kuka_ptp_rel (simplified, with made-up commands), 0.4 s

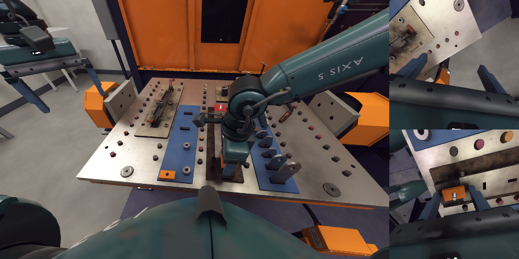R joints 134 18 -127 125 -61 54 -7, 321 -65 50, 1 0 -100, 100 0 1, 62. L joints 142 67 -116 109 -64 105 85, 370 334 205, -1 -1 -100, -70 72 0, 110. Torso joints 250. Base. Head 5 45. Camera 110 7 381, 70 6 -71, 9 -100 0

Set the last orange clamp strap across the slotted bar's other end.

R: PTP_REL {A1 1.44, A2 0.00, A3 3.15, A4 -1.36, A5 3.46, A6 3.16, A7 -0.81}
R: GRIP(40.2)
L: PTP_REL {A1 -0.02, A2 0.06, A3 -0.02, A4 -0.02, A5 -0.03, A6 -0.01, A7 -0.07}
